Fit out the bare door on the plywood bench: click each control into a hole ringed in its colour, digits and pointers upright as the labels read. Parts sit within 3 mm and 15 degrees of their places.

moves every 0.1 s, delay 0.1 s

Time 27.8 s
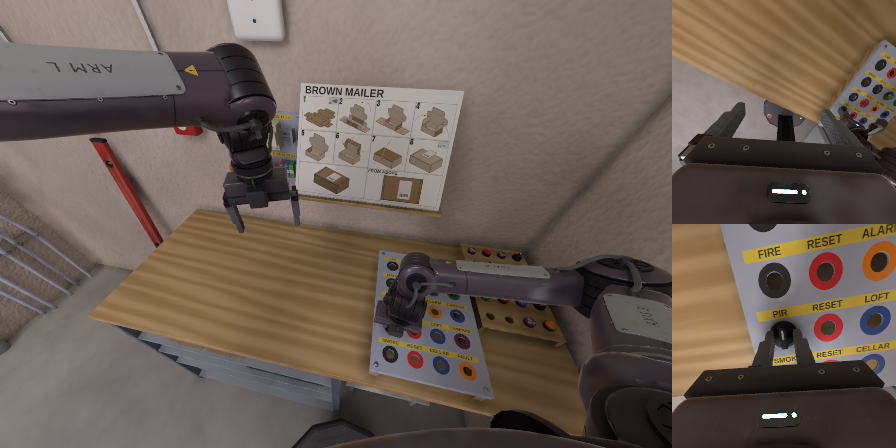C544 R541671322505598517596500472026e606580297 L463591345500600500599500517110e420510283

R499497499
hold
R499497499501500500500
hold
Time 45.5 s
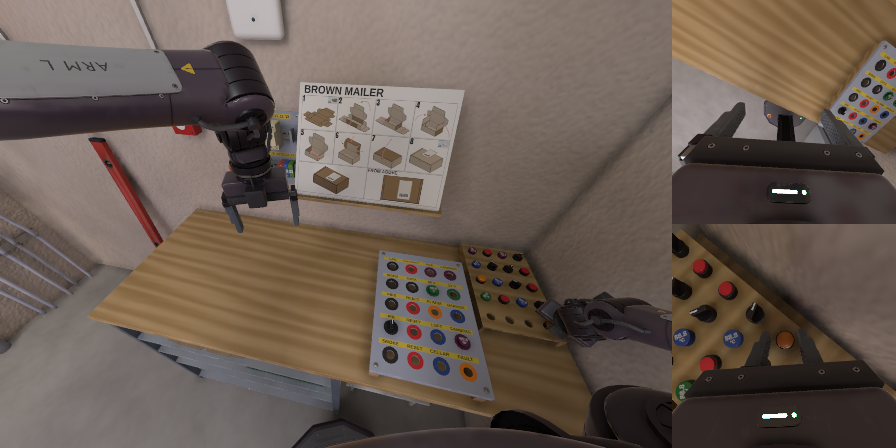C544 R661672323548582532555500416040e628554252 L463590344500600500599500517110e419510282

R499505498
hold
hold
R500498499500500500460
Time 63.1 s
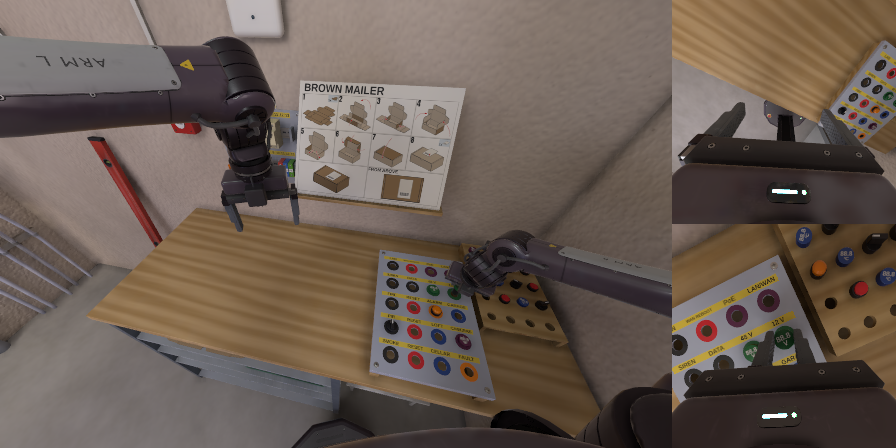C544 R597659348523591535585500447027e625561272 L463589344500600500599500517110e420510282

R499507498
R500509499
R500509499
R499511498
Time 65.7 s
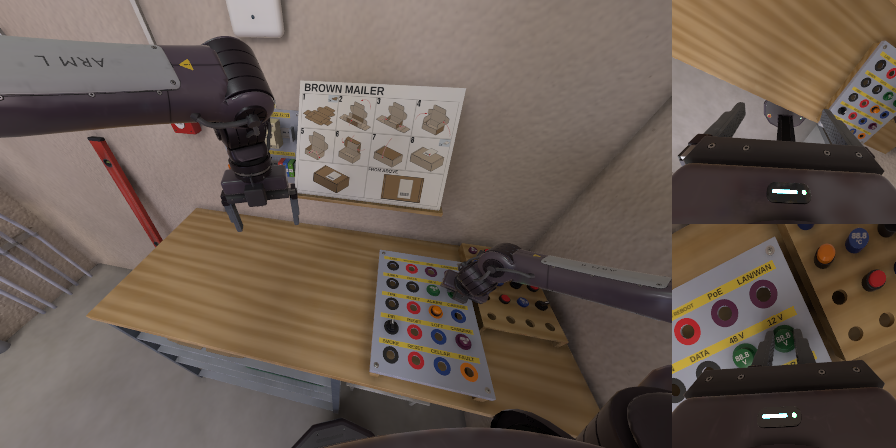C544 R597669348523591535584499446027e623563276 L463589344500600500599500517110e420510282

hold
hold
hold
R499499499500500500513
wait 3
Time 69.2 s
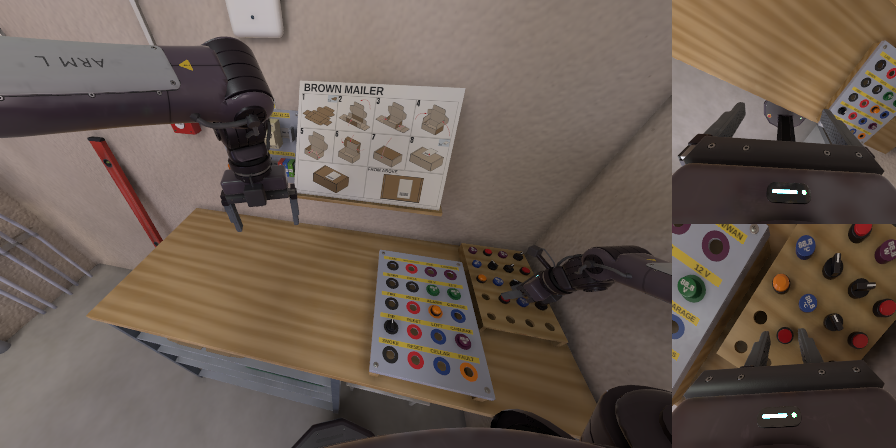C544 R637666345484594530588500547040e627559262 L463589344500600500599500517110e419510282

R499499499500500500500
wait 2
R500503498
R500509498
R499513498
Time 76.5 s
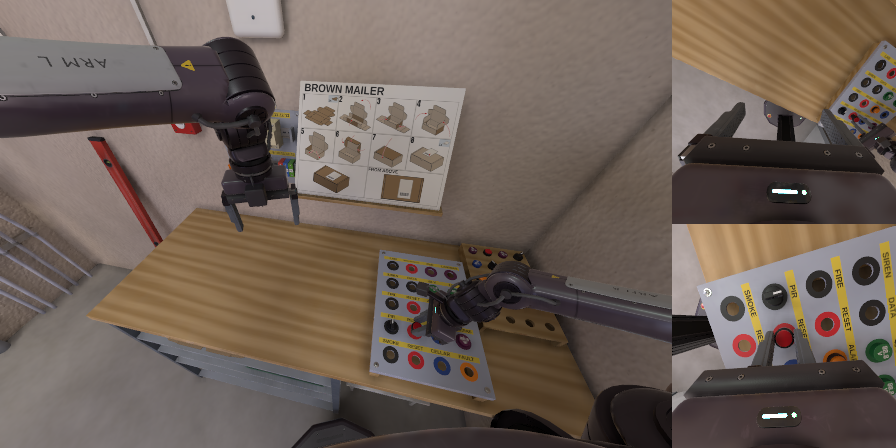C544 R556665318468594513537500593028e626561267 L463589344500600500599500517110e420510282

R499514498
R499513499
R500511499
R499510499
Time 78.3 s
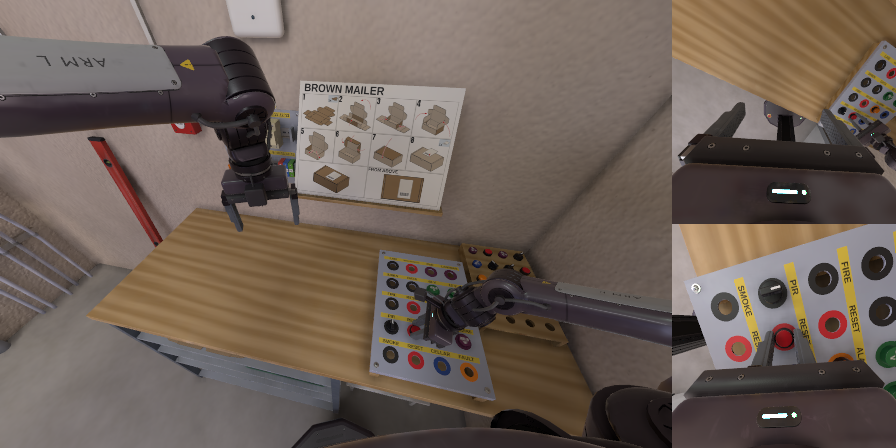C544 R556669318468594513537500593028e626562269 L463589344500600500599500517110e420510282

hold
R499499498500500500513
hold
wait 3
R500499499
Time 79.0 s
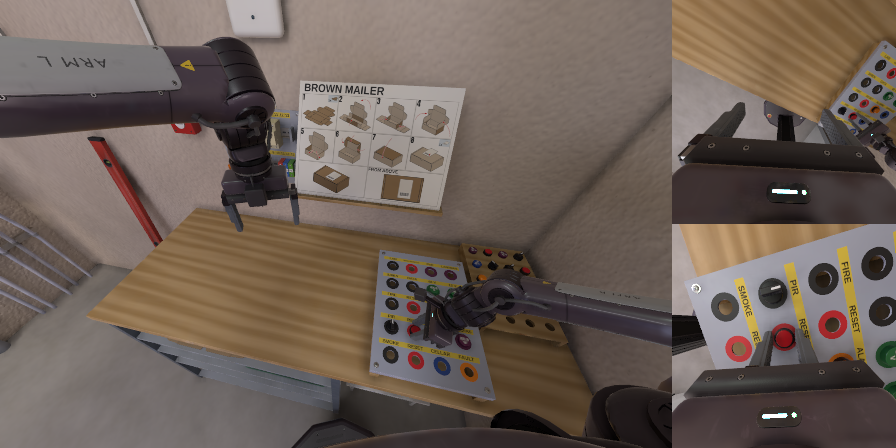C544 R555669318468594513537500593041e626562268 L463589344500600500599500517110e420510282

hold
R500494499
R499488499
R499483499
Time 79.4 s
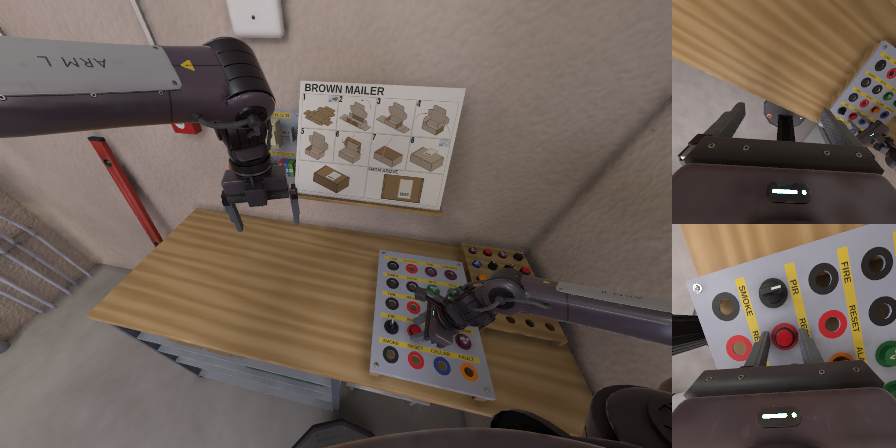C544 R556668318468594513537500593041e626561267 L463589344500600500599500517110e420510282

R500480499
R509481501500503500500
R522485505500508499500
R533490508499513499500
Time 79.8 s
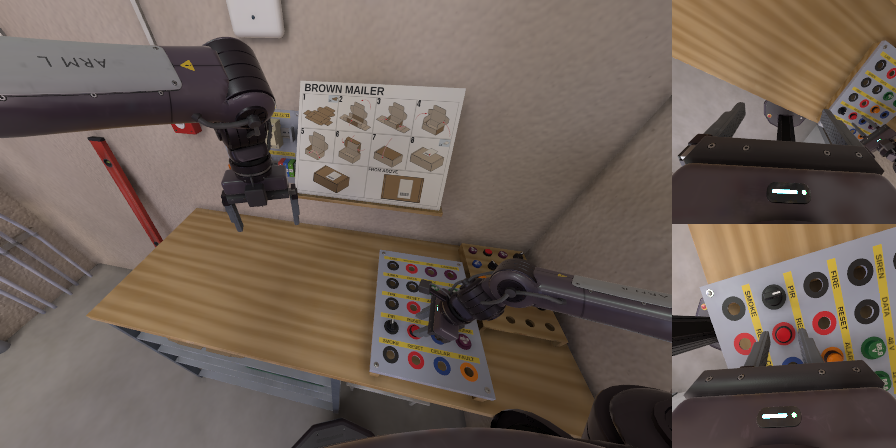C544 R557661318468594514539500592041e627559264 L463589344500600500599500517110e420510282

R539493509499516499500
R539496509499517498500
R536497508499518498500
R532498507499518498500
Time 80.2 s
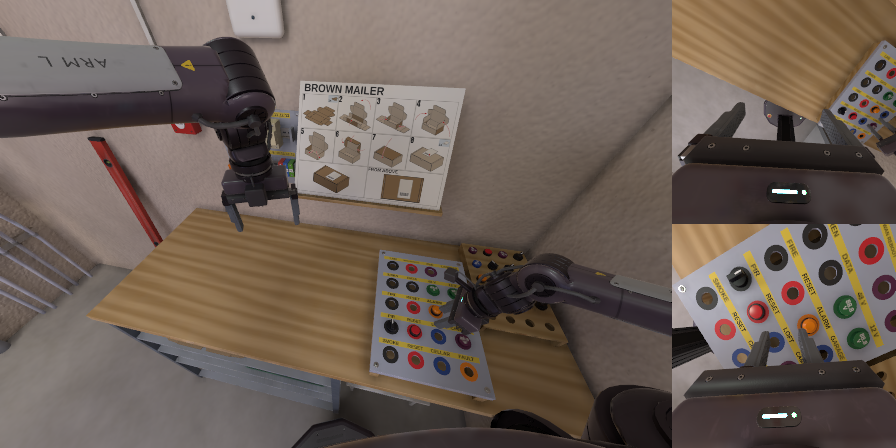C544 R575657323475595519562500579041e628554254 L463589344500600500599500517110e420510282

R530499507499518498500
R529499507499518499500
R529500507499518499500
R528500506499518499500e500503499
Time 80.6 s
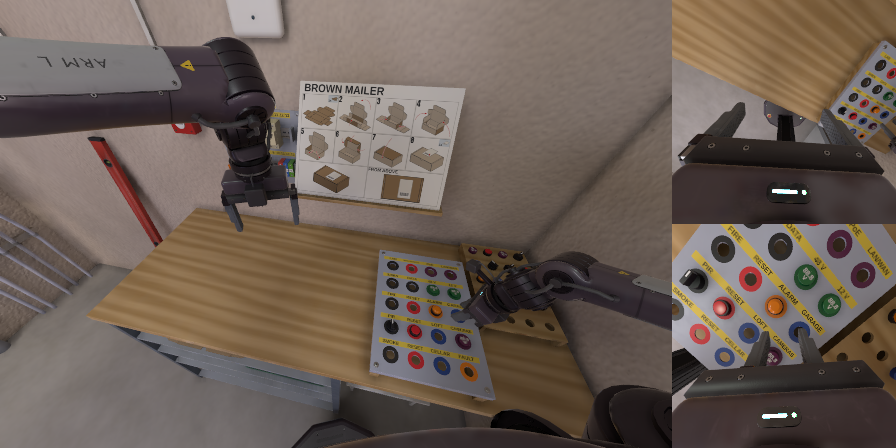C544 R589657327483596523581500558041e629552251 L463589344500600500599500517110e420510282

R528500506498518499500e501504498
R527500505498518499500
R526500505498518499500
R526500505499518499500
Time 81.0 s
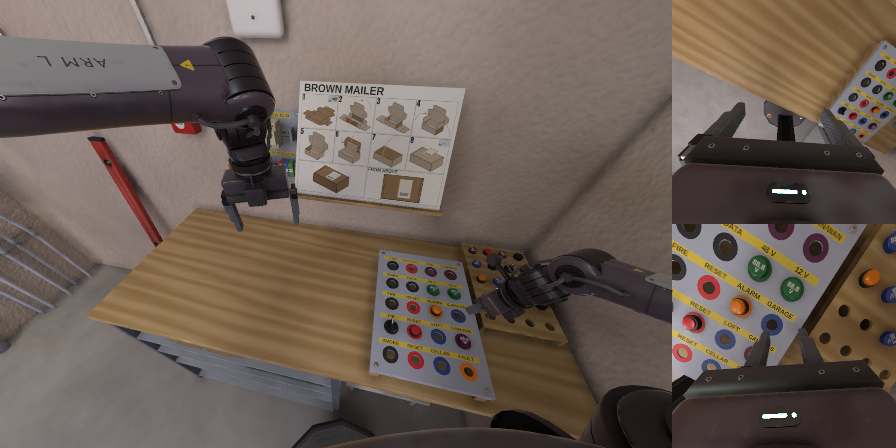C544 R602658330490597524594501534041e628553251 L463589344500600500599500517110e420510282

R527500506499517499500
R527501505498518499500
R527502505498518499500
R528502506498518499500
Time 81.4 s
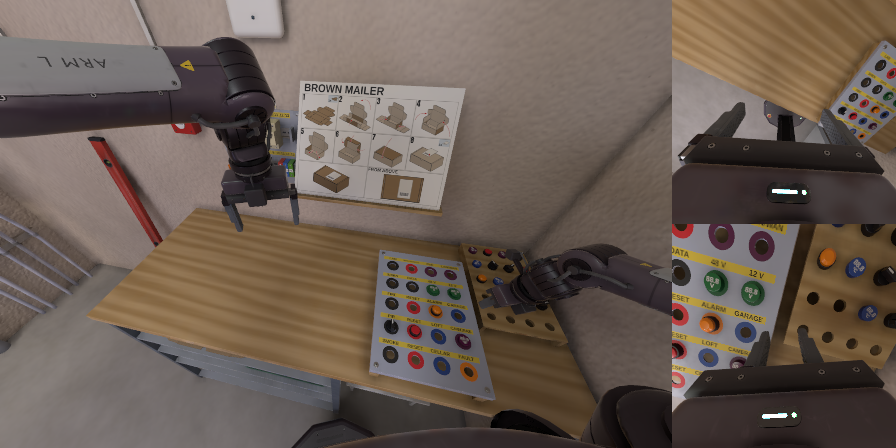C544 R613658332497597524599501510041e629554252 L463589344500600500599500517110e420510282

R528502506498518500500
R529502506499518500500
R530502506499518500500
R533503506498518500500
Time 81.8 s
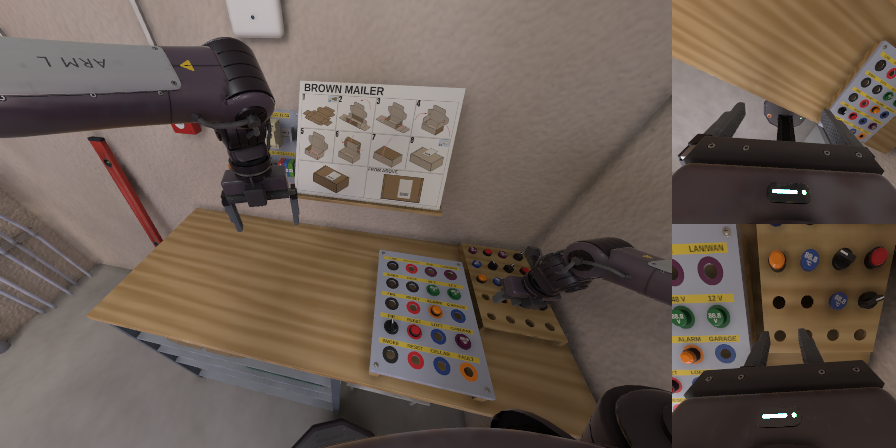C544 R626660335503598521598500482041e628555255 L463589344500600500599500517110e420510282

R535505508498517500500
R534506508499516500500
R533507507499514500500
R526507505499510500500
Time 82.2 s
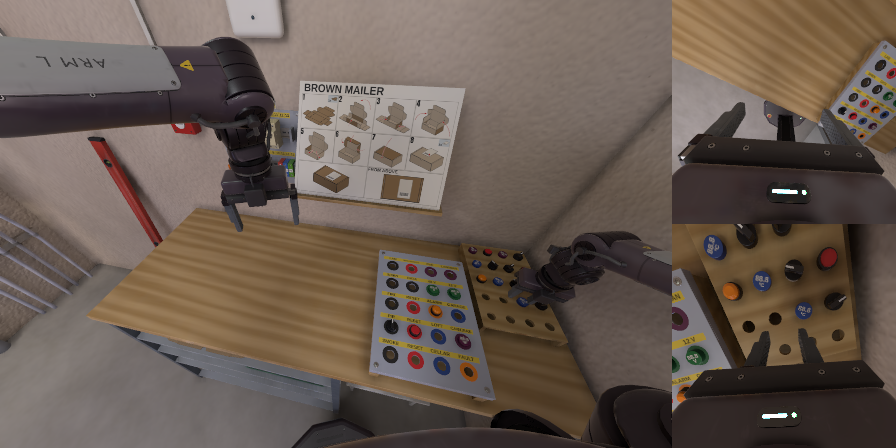C544 R641662339508598517590500457041e627558262 L463589344500600500599500517110e420510282

R518507503500506500500
R510505501
R504503500500501500500
R500501499
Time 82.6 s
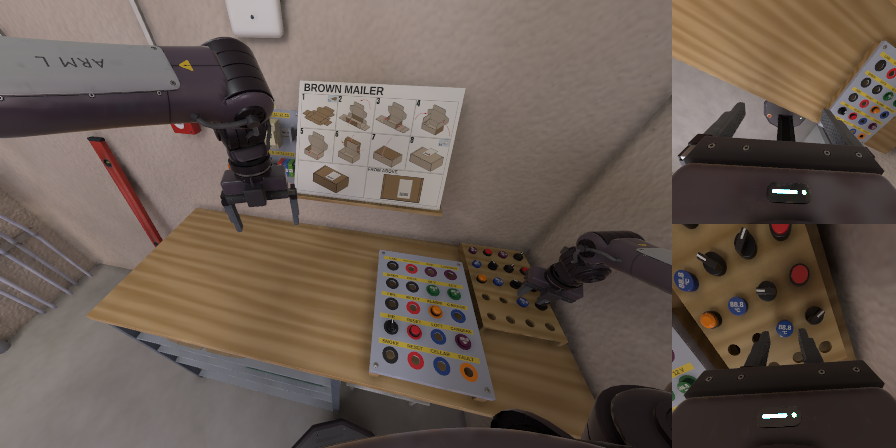C544 R650666341509598515585500448041e626561267 L463589344500600500599500517110e419510282

hold
hold
R499506498
R499512499
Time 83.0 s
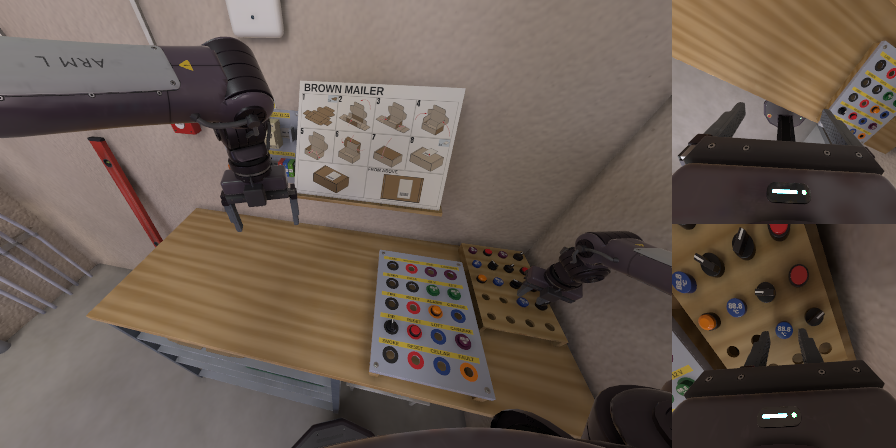C544 R651668341509599514585500447041e626561268 L463589344500600500599500517110e420510282

R499514499
R499513499
R499509499
R498505499
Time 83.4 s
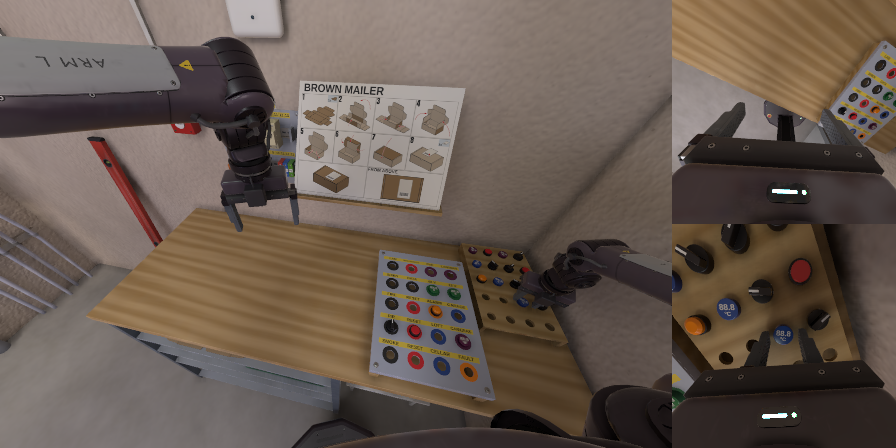C544 R650674341509599514585500447041e624564271 L463589344500600500599500517110e419510282

hold
hold
R500498498500500499460
hold
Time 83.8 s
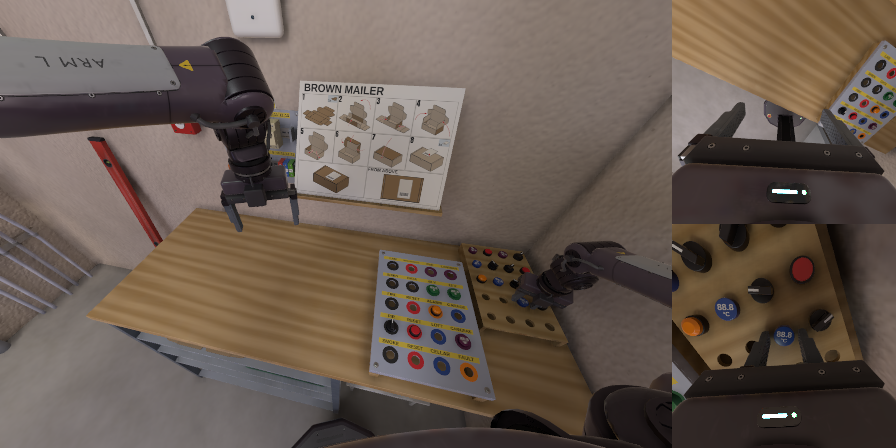C544 R650674341509599514585500447041e624564271 L463589344500600500599500517110e420510282

R499499499
hold
hold
hold
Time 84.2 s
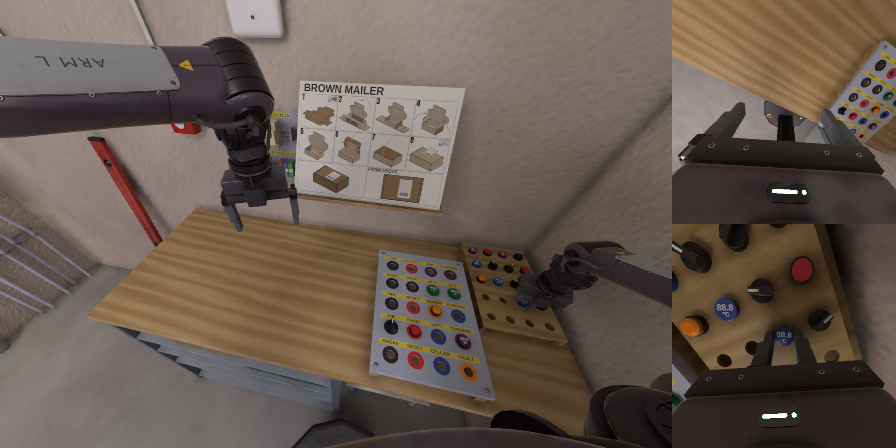C544 R650674341509599514585500447028e624564271 L463589344500600500599500517110e420510282

hold
hold
R499490498
R499480498
R499471499
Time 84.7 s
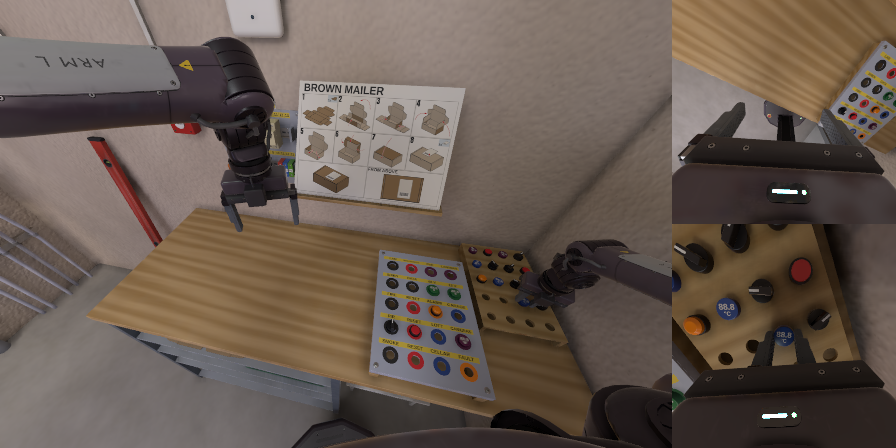C544 R650670341509599514585500447028e625562269 L463589344500600500599500517110e419510282

R497466499
R487472495500499500500
R475480490500497500500
R465486487500495500500
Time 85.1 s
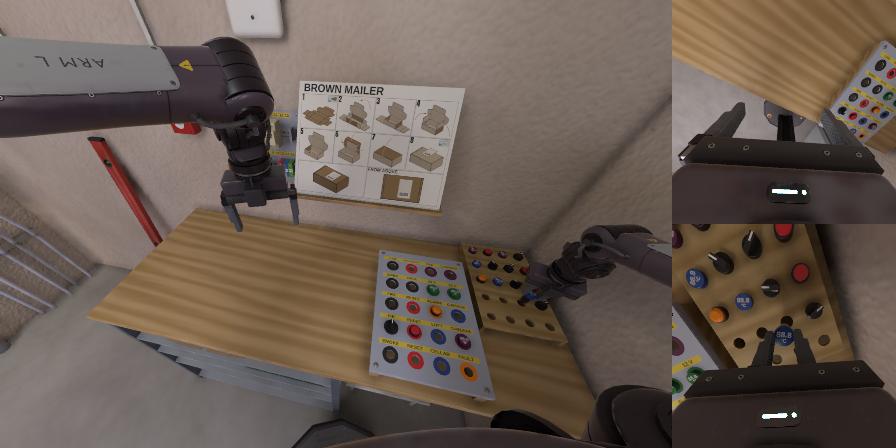C544 R645659339509598515586499449028e627558262 L463589344500600500599500517110e419510282

R457489484500493501500
R454492483500492501500e503497485
R453494483500491500500e503499487
R453496482500490500500
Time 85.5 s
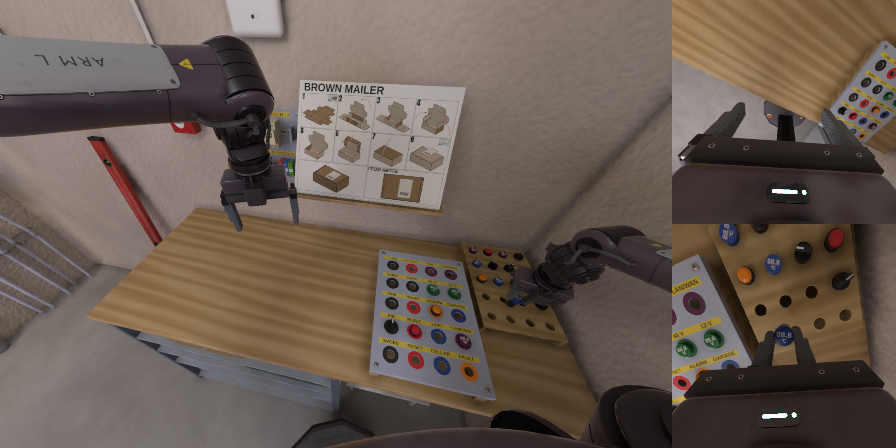C544 R626655333508598516591500460028e628555254 L463589344500600500599500517110e420510282

R453496483500490500500
R453498482500490500500
R453499483500489501500
R453500483499489501500
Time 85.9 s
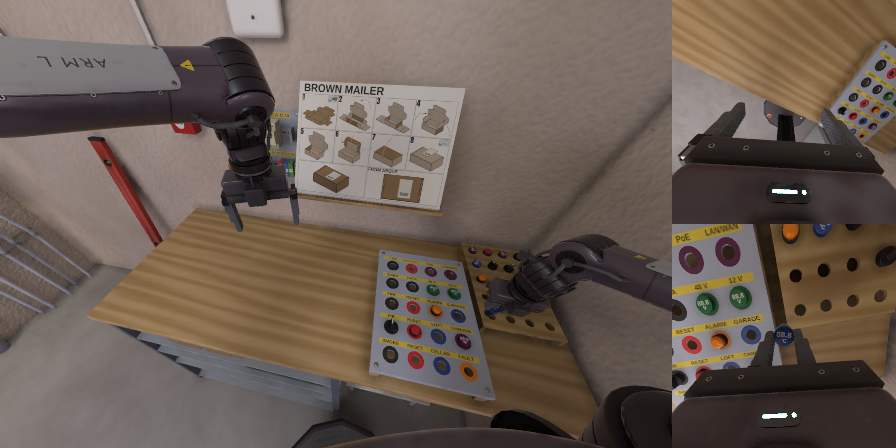C544 R605654326505598517597500475028e629554252 L463589344500600500599500517110e420510282

R453501482499490500500
R453502483500491500500
R454503483500492500500
R459505485500493500500
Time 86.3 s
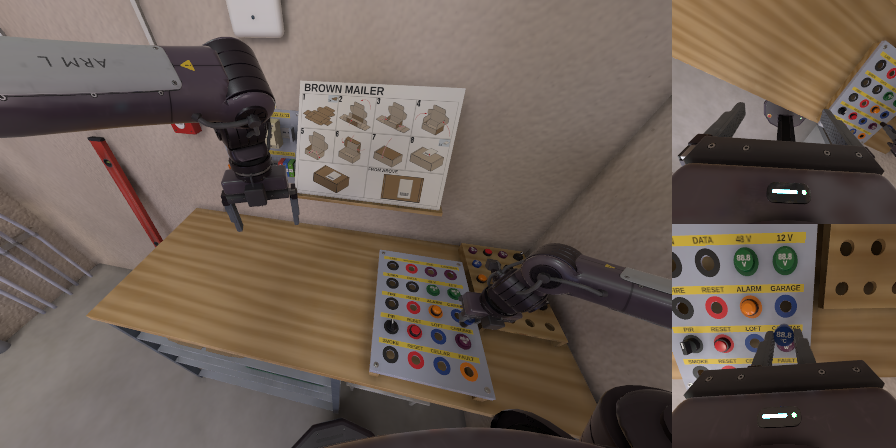C544 R585656318502599517599500489028e628555257 L463589344500600500599500517110e420510282

R466506487500495501500
R476506490500497501500
R484506493500498500500
R491505495
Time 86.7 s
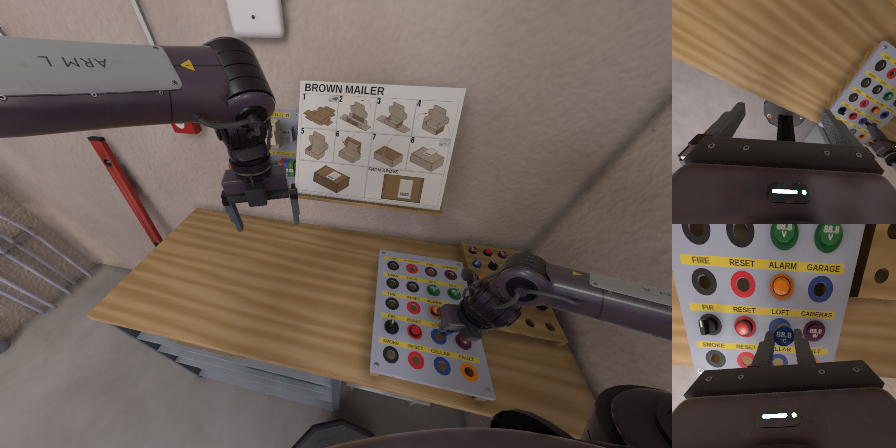C544 R573659314501599517600500495028e627558263 L463589344500600500599500517110e420510282

R496503497
R498501499
hold
hold
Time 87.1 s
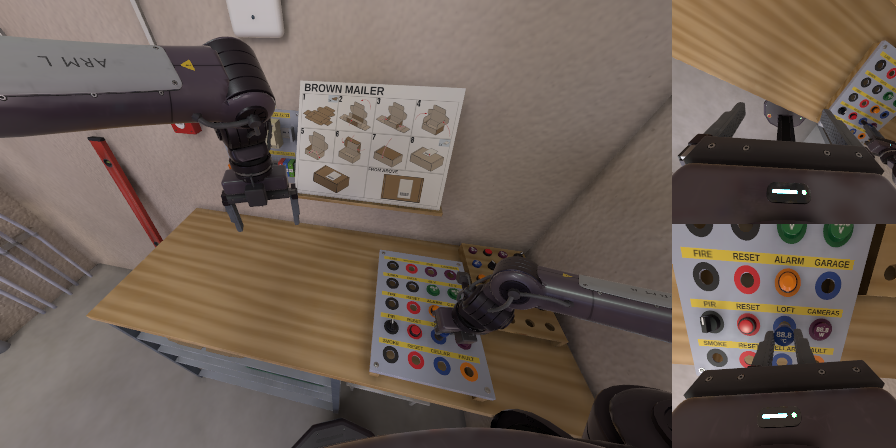C544 R572660314501599517600500495028e627559264 L463589344500600500599500517110e420510282

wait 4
R500502499
R500505499
R500508499
R500510499
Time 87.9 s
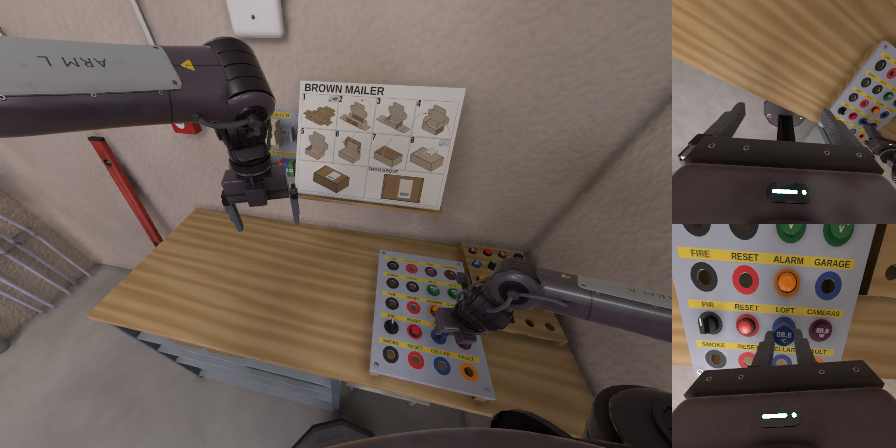C544 R573662314501599517600500495028e627559264 L463589344500600500599500517110e420510282

R499513499
R499515498
R499515498
R500514499
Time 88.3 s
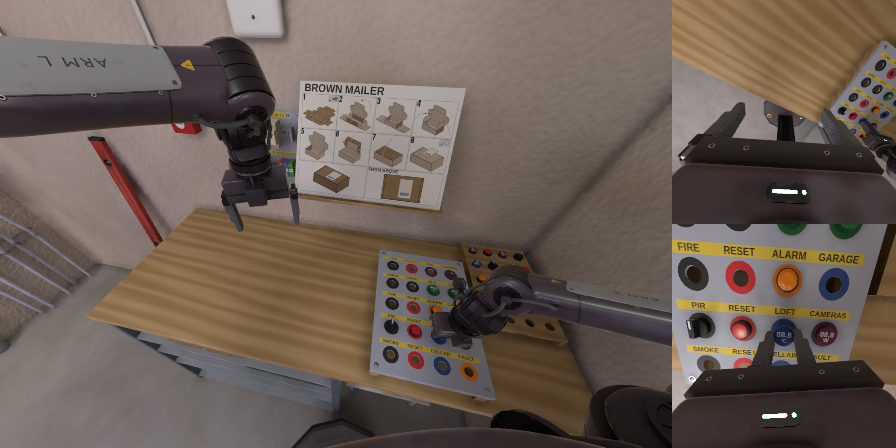C544 R573668314501599517600500495028e626561267 L463589344500600500599500517110e420510282

R499511499
R500511499
hold
hold
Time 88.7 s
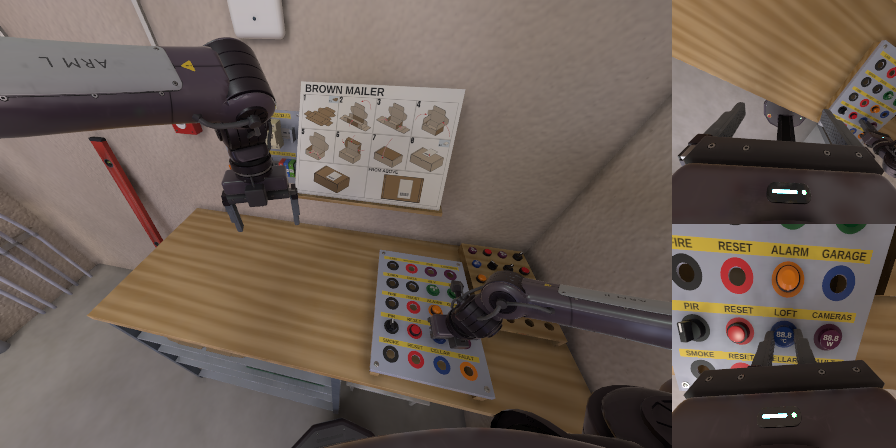C544 R573670316501598518600500495028e627562269 L463589345500600500599500517110e421510284

R500511498
hold
hold
R500506498
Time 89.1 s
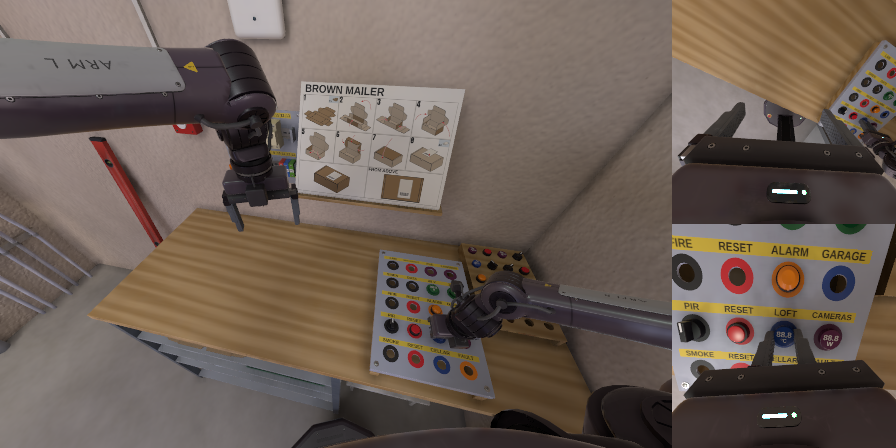C544 R573670316501598518600500495028e627562269 L463590345500600500599500517110e421510284

R500502498499500500500
R500499498
R500498498
hold
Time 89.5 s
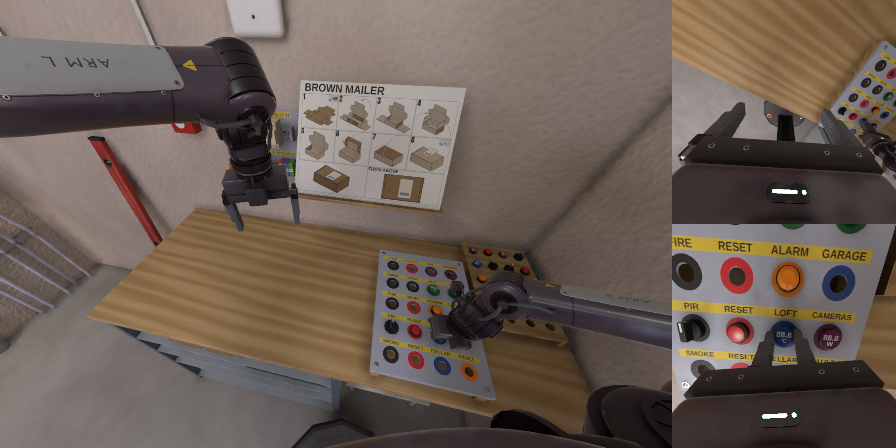C544 R573670314501598517600500495028e626562267 L463589344500600500599500517110e420510282

hold
hold
hold
R499499499
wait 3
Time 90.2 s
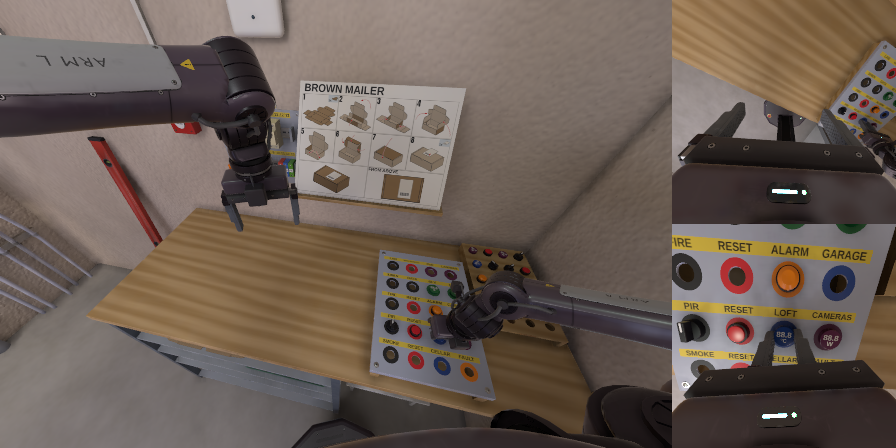C544 R573670314501598517600500495028e626562267 L463589344500600500599500517110e420510282

R500499498500500500513
hold
hold
hold
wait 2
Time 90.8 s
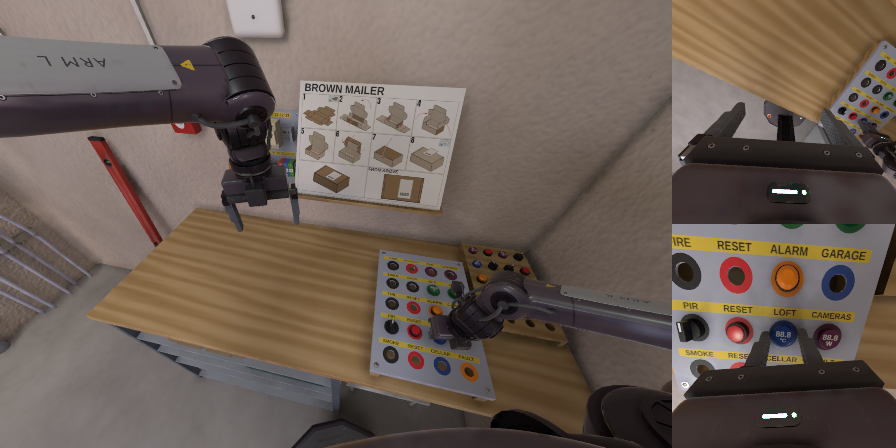C544 R573670314501598517600500495041e626562267 L463589344500600500599500517110e420510282

hold
R499494500
R499488499
R499484499
